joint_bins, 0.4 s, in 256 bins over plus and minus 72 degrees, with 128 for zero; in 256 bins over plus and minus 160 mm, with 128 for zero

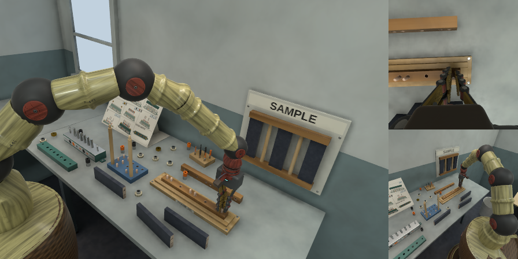R joints 46 44 22 65 0 49 -35, 528 -519 69, 0 0 -100, -20 -98 0, 9. Torso joints 250. Base. Camera -219 -688 812, 80 35 -48, 44 -89 9

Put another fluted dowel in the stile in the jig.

128 128 128 128 128 127 128 46 128 128 128 128
